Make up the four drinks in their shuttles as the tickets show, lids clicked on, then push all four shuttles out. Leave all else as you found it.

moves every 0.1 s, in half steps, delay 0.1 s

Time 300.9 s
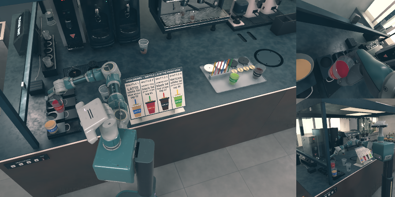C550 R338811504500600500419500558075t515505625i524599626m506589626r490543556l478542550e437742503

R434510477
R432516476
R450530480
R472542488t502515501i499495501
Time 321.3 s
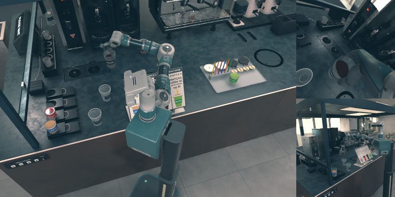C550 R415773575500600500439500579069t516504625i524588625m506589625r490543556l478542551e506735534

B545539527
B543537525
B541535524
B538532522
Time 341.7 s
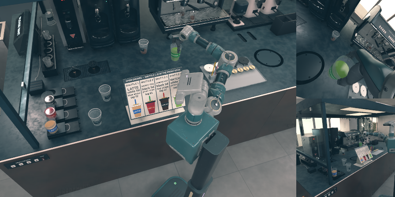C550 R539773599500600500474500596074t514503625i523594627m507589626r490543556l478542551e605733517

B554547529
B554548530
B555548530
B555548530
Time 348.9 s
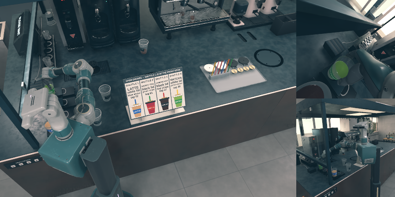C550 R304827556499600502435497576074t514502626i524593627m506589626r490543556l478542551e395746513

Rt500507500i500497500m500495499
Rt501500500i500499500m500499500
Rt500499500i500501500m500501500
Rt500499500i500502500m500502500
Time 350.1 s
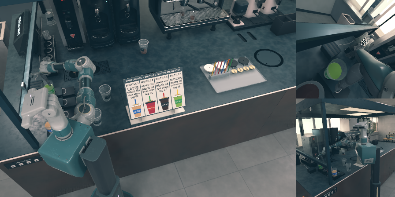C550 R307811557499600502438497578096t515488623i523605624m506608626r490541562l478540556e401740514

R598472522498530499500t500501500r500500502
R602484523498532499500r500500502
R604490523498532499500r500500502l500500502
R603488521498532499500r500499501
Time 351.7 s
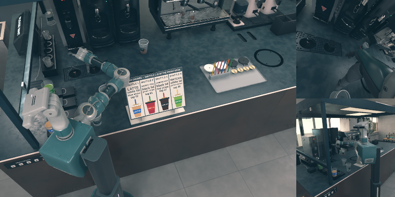C550 R390797577500600500522500597096t515488623i524606624m506607626r490540566l479539560e453756504

hold
hold
hold
R501498496
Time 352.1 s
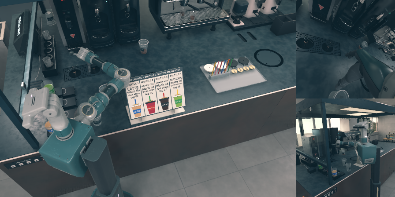C550 R391797578500600500522500597096t515488623i524606624m506607626r490540566l479539560e453756504

B499499500
B496497499
B491493498
B486488498
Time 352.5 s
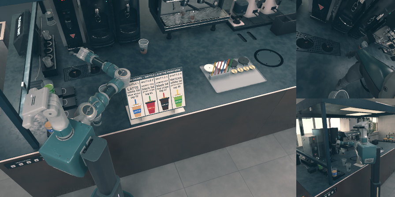C550 R391797578500600500522500597096t515488623i524606624m506607626r490540566l479539560e454756504

B482484497
B478481496
B474478495
B470475495
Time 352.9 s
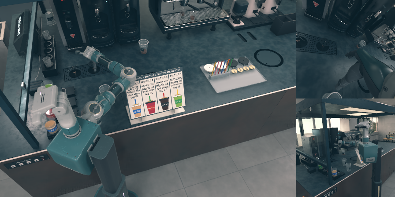C550 R403797581500600500523500597096t515488623i524606624m506607626r490540566l479539560e465756507

B466472494
B463469494
B460467493
B457464493
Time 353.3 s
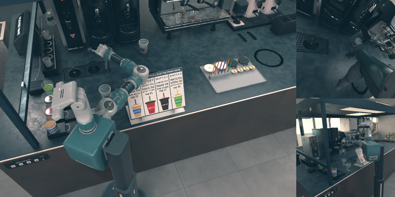C550 R423797587500600500525500597096t515488623i524606624m506607626r490540566l479539560e484756512

B454462492
B451459492
B449458491
B448457491
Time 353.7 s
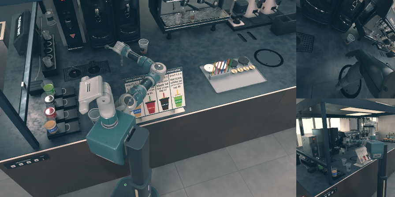C550 R453797595500600500527500596096t515488623i524606624m506607626r490540566l479539560e512756518

B447456491
B446455491
B445454491
B445454490
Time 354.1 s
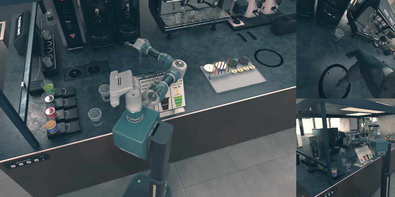C550 R491797604500600500530500595096t515488623i524606624m506607626r490540566l479539560e552756526

B445454490
B446455490
B447456491
B448457492
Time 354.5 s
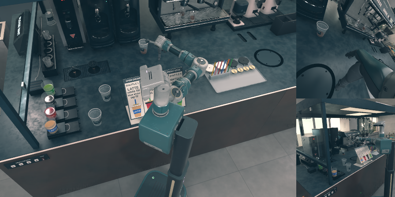C550 R523797610500600500533500595096t515488623i524606624m506607626r490540566l479539560e578756530

B450459492
B452461492
B454462492
B457464493
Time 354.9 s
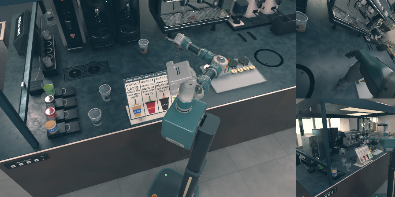C550 R556797616500600500535500594096t515488623i524606624m506607626r490540566l479539560e608756534

B461467493
B464470493
B467472494
B471475495
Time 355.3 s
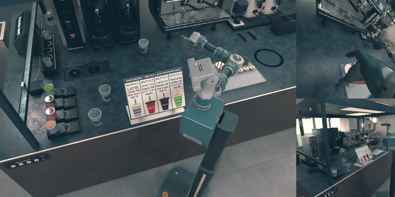C550 R583797620500600500537500593096t515488623i524606624m506607626r490540566l479539560e633756537

B475479496
B479483497
B483486497
B488490498
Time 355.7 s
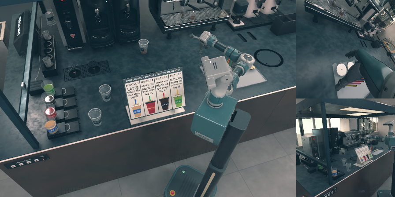C550 R600797622500600500538500592096t515488623i524606624m506607626r490540566l479539560e649756539

B493494499
B497497500
hold
hold
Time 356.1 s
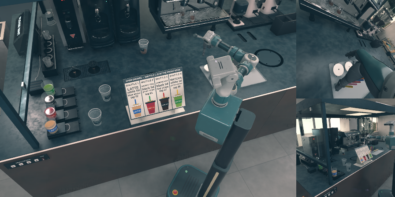C550 R605797622500600500539500592096t515488623i524606624m506607626r490540566l479539560e654756539

hold
hold
hold
R516506503500508500500
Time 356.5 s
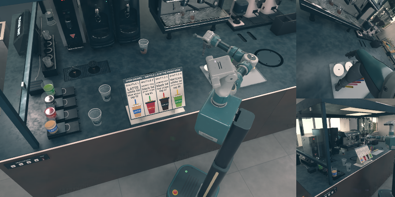C550 R605797623500600500539500592096t515488623i524606624m506607626r490540566l479539560e654756539

R533512509500518500500
R550520515500526500500
R559528520500530500500
R562540522500532500500
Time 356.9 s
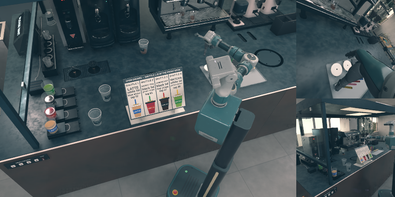C550 R611800625500600500549500587096t515488623i524606624m506607626r490540566l479539560e654756539

R559552520500530500500
R543568515502520501500
R526582509502512501500
R516590503
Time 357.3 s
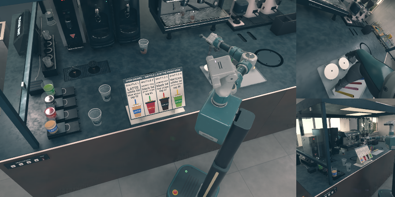C550 R623812630500600500566501575096t515488623i524606624m506607626r490540566l479539560e653755540

R510590501
R508588501
R506580500
R504562499
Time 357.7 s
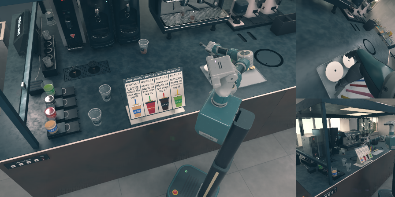C550 R626832631500600500567501574096t515488623i524606624m506607626r490540566l479539560e648752544

R503542497
R501526496
R501518496
R502508494
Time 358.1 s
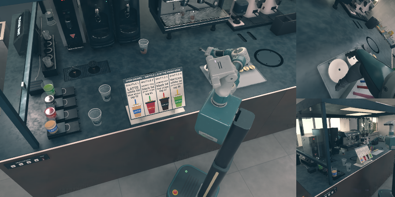C550 R627843632499600500567500574096t515488623i524606624m506607626r490540566l479539560e642751548

hold
hold
hold
R499498496
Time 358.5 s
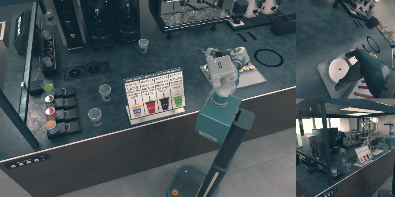C550 R627845632499600500567501574096t515488623i524606624m506607626r490540566l479539560e641751548

hold
hold
hold
hold
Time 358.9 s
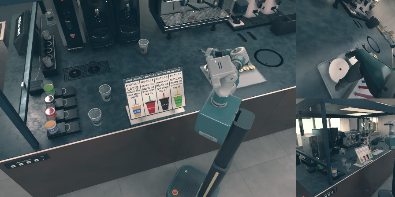C550 R627845632499600500567501574096t515488623i524606624m506607626r490540566l479539560e641751549

hold
hold
hold
R499510496501500498500
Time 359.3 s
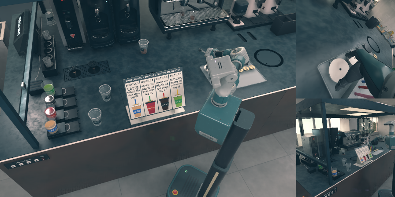C550 R627845632499600500567500574096t515488623i524606624m506607626r490540566l479539560e641751549

R499524496
R499526496
R499522496
R501516496e479510505
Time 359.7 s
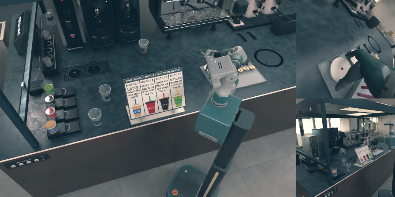C550 R627849632500600500567500574096t515488623i524606624m506607626r490540566l479539560e637751550

R501510496
R502504494
hold
hold
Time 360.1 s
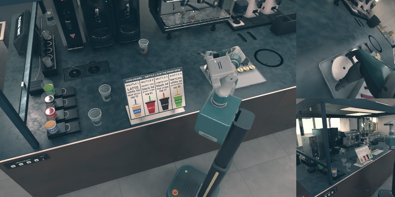C550 R627852632500600500567500574096t515488623i524606624m506607626r490540566l479539560e635752551

hold
hold
hold
hold
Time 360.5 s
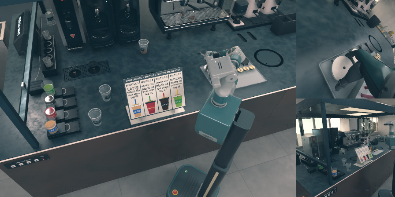C550 R627852632500600500567500574096t515488623i524606624m506607626r490540566l479539560e635752551

Rt500509502i500494501m500494500
Rt500514502i500489501m500489500
Rt500514502i500488501m500489500
Rt500502501i500499500m500489500
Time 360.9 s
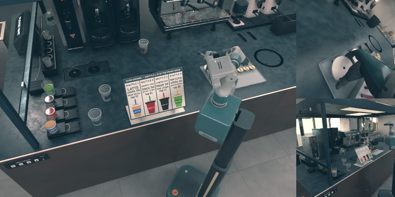C550 R627852632500600500567500574092t515494624i524600625m506601626r490540566l479539560e635752551

Rt500516504i499492502m500493500r500500499l500500499
Rt501537504i498482503m500484500r500500497l500500497
Rt502556497i498473501m500476498l501500497
Ri498473501r500500497
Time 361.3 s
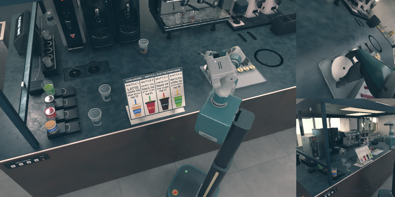C550 R627852632500600500567500574087t515495625i524598626m506598625r490540565l479539559e635752551

R501490496t503554495i498472501m500475498r500500497l501501497
R501470496
R500446494r500500497
R501424492r500500497l500500498
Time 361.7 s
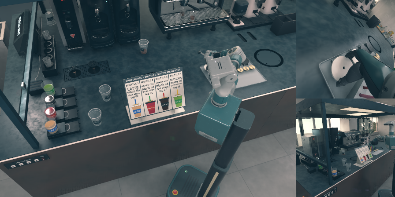C550 R627848632500600500567500574086t515497626i524597626m506598625r490540561l479540555e640751549

R502408494
R501398496r500501497l500500498
R498396495
R494396494500498500500
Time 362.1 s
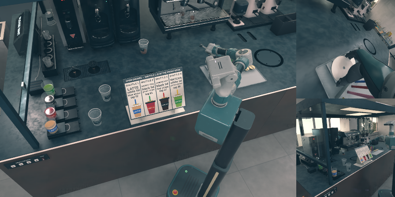C550 R627828632500600501567499574086t515497626i524598626m506598625r491540558l479540553e651751543

R481400489500492500500i498472500m500474497r499501499l500501499
R458410481498484499500e510488495
R435428473498476499500
R416448469500468500500r500502499l500501499
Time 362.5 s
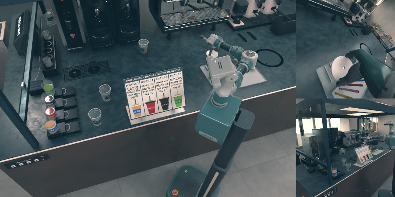C550 R623809630500600500563500578085t515497626i524597626m506598625r490541557l479541552e654751540

R406462467500466500500
R404470467500464500500
R402474464500464500500
R405474463500464500500
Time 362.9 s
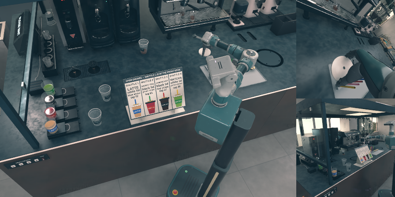C550 R601800623501600501539499592085t515497626i525597626m506598625r490543556l478542551e652749542

R405474463500464500500
R404472465500464500500t504552495i497472501m500474498
R402474464499464502500
R404474465499464502500
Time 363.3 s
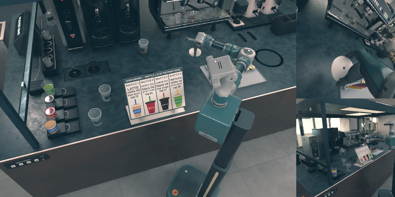C550 R580794615501600500513499599086t515497626i524597626m506597625r490543556l478542551e647748545

R406472465500464500500
R405472463500464500500
R416476467500468500500
R435480473500474500500
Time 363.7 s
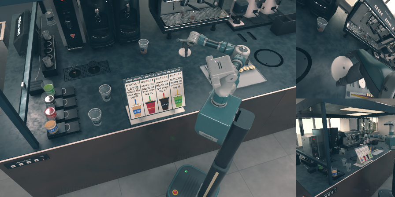C550 R561790609501600500489500599086t516497626i524597626m506597626r490543556l478542551e640747549

R460486482499484502500
R484494490
hold
hold
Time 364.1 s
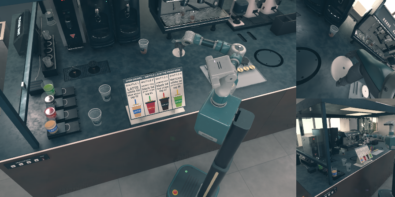C550 R551787605500600500476500597086t516497626i524597626m506597626r490543556l478542551e636746551

hold
hold
R501498498t502552495
hold
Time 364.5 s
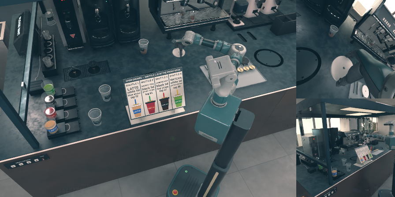C550 R552787606500600500476500597086t516497626i524597626m506597626r490543556l478542551e636746551

hold
hold
B502502501
B506506505
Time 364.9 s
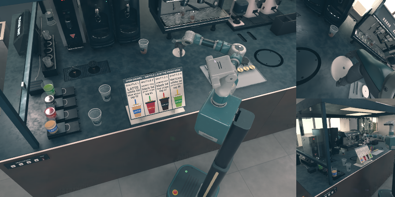C550 R552787606500600500476500597086t516497626i524597626m506597626r490543556l478542551e636746551

B511512511
Rt501551496 B517519517
B523526522
B529531527
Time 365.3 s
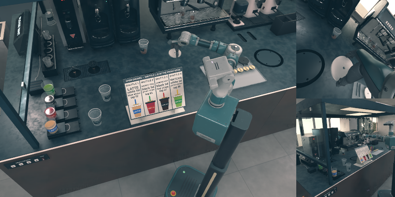C550 R541787603500600500474500596086t515497626i524597626m506597626r490543556l478542551e626746551

B533536532
B537541536
B540545539
B542548541
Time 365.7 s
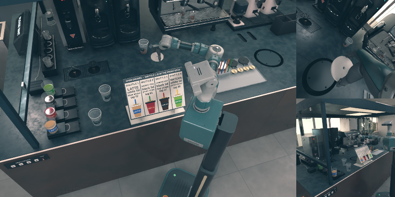C550 R505787591500600500465500594086t514497625i524597626m506597626r490543556l478542551e595746547

B544551543
B545552545
B546553545
B545552545
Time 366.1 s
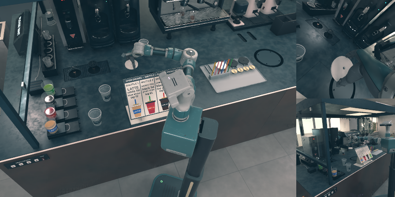C550 R457787569500600500453500588086t514497625i524597626m506597626r490543556l478542551e552746537

B545551544
R503498497 B543549543
B541547540
B538543537
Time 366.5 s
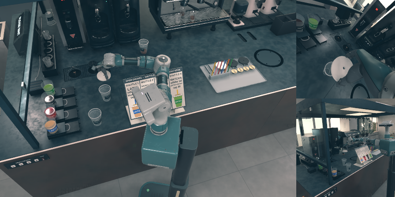C550 R407787536500600500440500580086t514497625i524597626m506597626r490543556l478542551e501746517

B534538533
B530533529
B525528524
Rt503551496i497472500 B520522519
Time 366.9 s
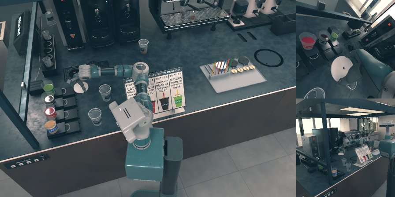C550 R380787513500600500433500575086t514497625i524597626m506597626r490543556l478542551e480746505

B514515514
B508509508
hold
hold
